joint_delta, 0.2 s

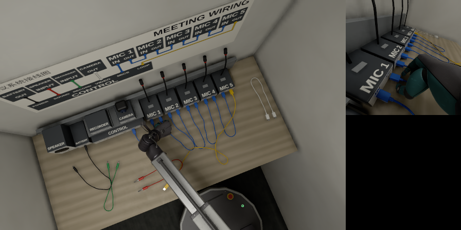R joints -15 74 266 -44 -71 131, 828 75 29, 41 0 -91, -7 -100 -3, 10, tips 15 28 122, 15 70 123, 7 36 87, -8 32 79, -18 32 70. Torso joints 699. Base. Camera 611 104 1404, 17 -7 -98, -42 -91 0

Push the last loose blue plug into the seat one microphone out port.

R500500500500500500496t500504500i500497500m500500500r500499499l500500501
